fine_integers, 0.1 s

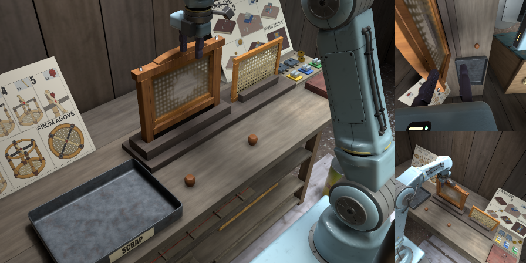R 547 31 333, 1 1 -100, -100 -9 -1, 43. Base. Camera -98 618 779, 58 -52 -63, -67 -74 0
54729,3090,33267,-23116,21068,89,4258,0,0,0

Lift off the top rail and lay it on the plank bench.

59555,1568,33167,-22523,21824,82,4258,-9,-6,0
